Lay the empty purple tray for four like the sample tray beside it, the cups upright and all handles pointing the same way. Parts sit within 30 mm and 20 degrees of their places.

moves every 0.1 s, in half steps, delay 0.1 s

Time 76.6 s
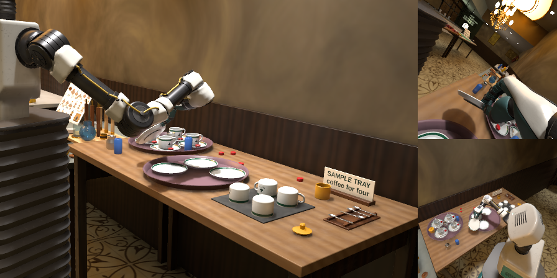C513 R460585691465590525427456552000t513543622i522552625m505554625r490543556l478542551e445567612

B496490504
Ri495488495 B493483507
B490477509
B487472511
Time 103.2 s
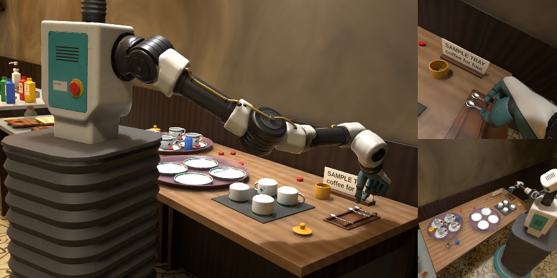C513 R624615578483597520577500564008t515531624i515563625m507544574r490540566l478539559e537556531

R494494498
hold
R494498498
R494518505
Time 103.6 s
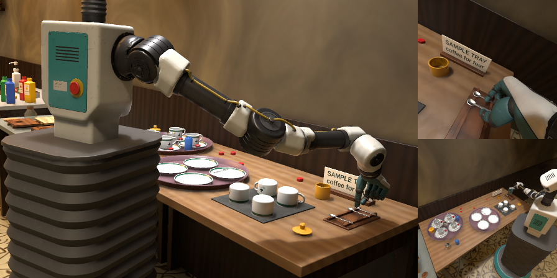C513 R624617579483597520577500564008t515531624i515563625m507544574r490540566l478539559e537556532

R493538510t500505500i500496500
R493536510
R494522505501498498500i500496500
R494506498t500504500i500496500
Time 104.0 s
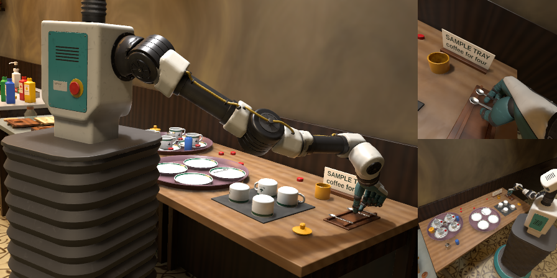C513 R624624580483597520577500564002t515535624i516560625m507544574r490540566l478539559e538557539

R492498498500500500500i500496500
Rt500504500i500495500
Rt500504500i500495500
Rt500502500i500497500
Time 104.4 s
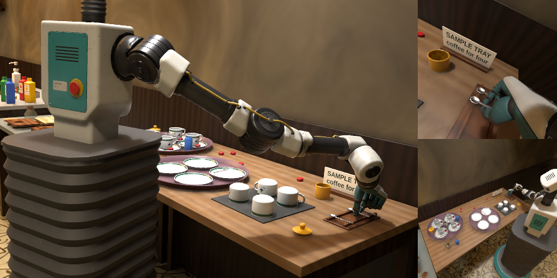C513 R623625580483597520576500565000t515538624i516556626m507544574r490540566l478539559e538557540

Rt501504498i501496498
R494494500t501507497i501493497m500500497r500500497l501500497
R496478501
R496456501m500500497r500500497
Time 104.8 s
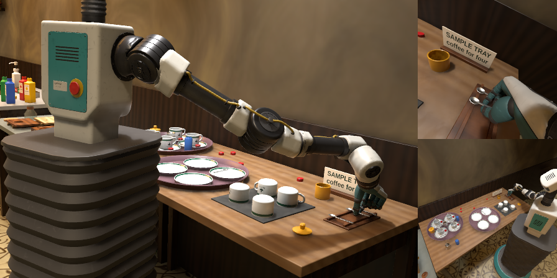C513 R623624580483597520576500565000t515538624i516554625m507544572r490540564l479539558e537557538

R496424501t500504499i501496499m500500497r500500497l501501498
R494402500500502500500m500500497r500501498l500501498
R489406503500506500500
R484426510500514500500r500501499
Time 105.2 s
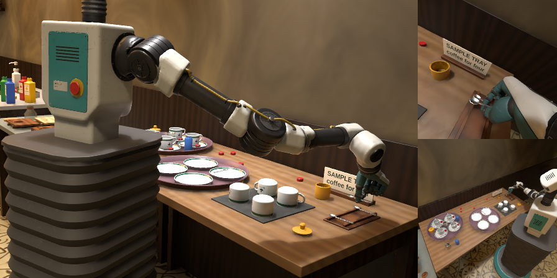C513 R623612580484597520577500564000t515538624i517555626m507544569r490540561l479540555e537555529

R478454518500524500500t501505499i501495498
R473476525500530500500t501506499i501494498m500500499
R468490528502534501500t501507498i501493498m500500498r500501499l500501499
R468496530502536501500r500501498l500501498
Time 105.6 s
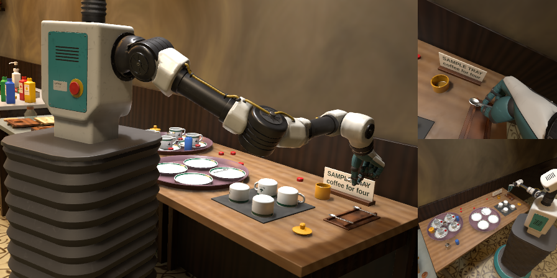C513 R620601584487597521586500552000t515538624i517554625m507544568r490541560l479540555e536553518

R468498530502538501500m500500498
R470496531500538500500r500500498
R470496531500538500500
R470496531500538500500
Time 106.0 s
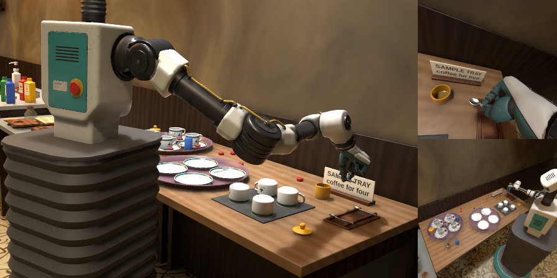C513 R614601590493597525596500527000t515539624i517554626m507544566r490542558l478541553e532559517

R470498531500538500500
R470498531500538500500
R470498531500538500500
R470496531500538500500
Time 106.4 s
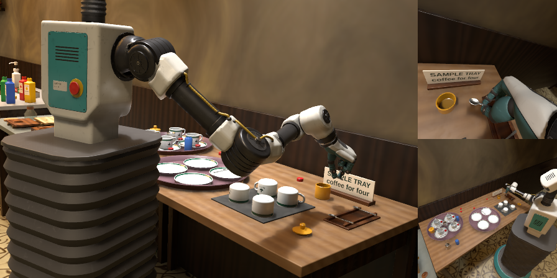C513 R608601597501597526600500496000t515539624i517554626m507544565r490542558l478541553e525572530

R470496531500536500500t502506498
R470496531500536500500t502505499i501494498
R470498531500538500500t502506498
R470498531498538499500i500494498r499500501
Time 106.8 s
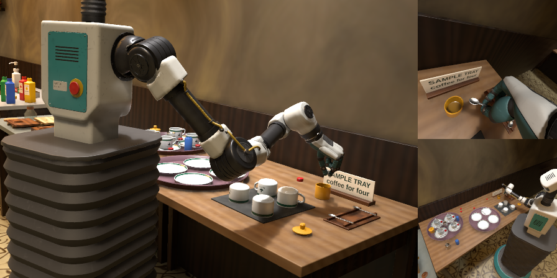C513 R603601603507596525596500472000t515539624i517554626m507544565r490542558l478541553e520578541

R470496531498536499500t501505498i500495498m500500501l501500501
R468496530500536500500t501506499i500494498
R470496531500538500500t501504499i501496498r500500501
R470496531500538500500m500500501
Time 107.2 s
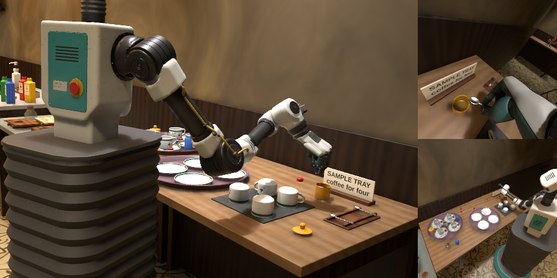C513 R596601610515597522583500445000t516538624i516554626m507544566r490542559l479541553e512581562

R469496532500538500500r500500501l500499501
R470498531500536500500m500500501
R470496531500536500500
R470496529500536500500
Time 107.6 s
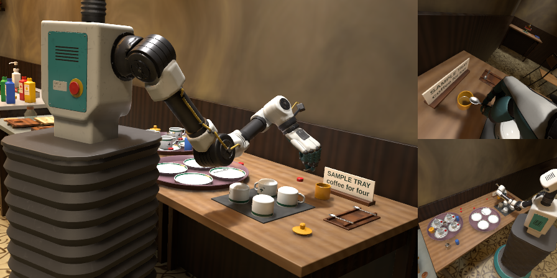C513 R591601616519597518567500426000t516538624i517555625m507544567r490542560l478540554e509579573

R470496531500538500500
R470496529500536500500
R480496517500522500500
R492496506
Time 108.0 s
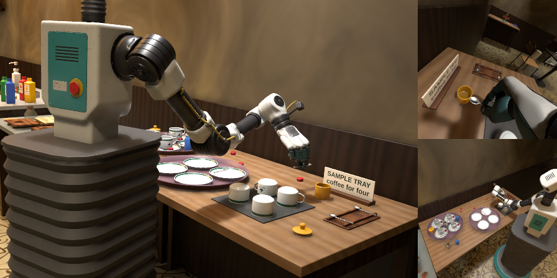C513 R585601622523597512545500411000t516538624i517555625m507544567r490542560l478540554e506574585

hold
hold
B500501501
B501508504
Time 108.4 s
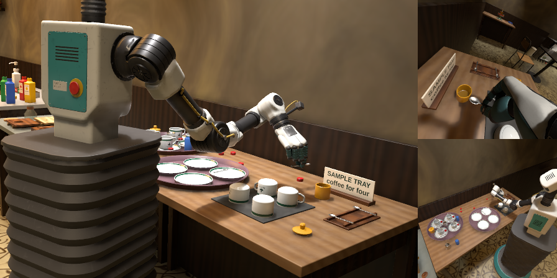C513 R585601623523597511542500409000t516538624i517555625m507544567r490542560l478540554e506573587

B502522509
B503537515
B505549521
B505555524
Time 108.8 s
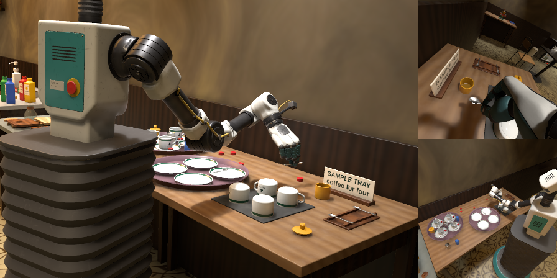C513 R574601635523597512545501411000t516538624i517555625m507544567r490542560l478540554e492573599

R498496499498500499500 B505557525
B505554523
B504545519
B503532514
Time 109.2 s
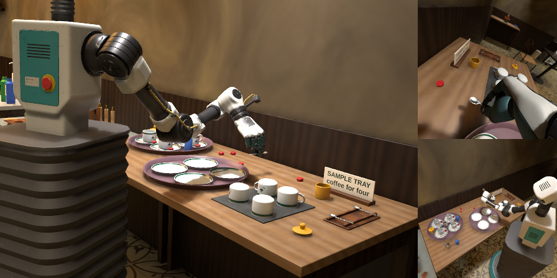C513 R547601660522597513552499414000t516538624i517555625m507544567r490542560l478540554e471573616

B501517508
B501508504
B503513507
B507527513
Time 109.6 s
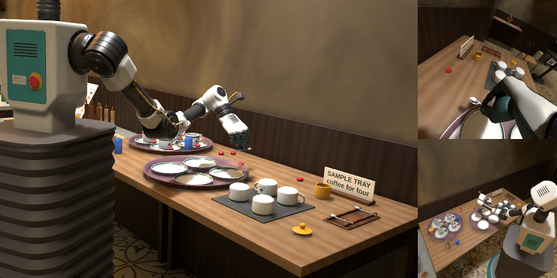C513 R539601666522597513553499415000t516538624i517555625m507544567r490542560l478540554e467573620

B510542518
B511552522
B512557525
B512555524
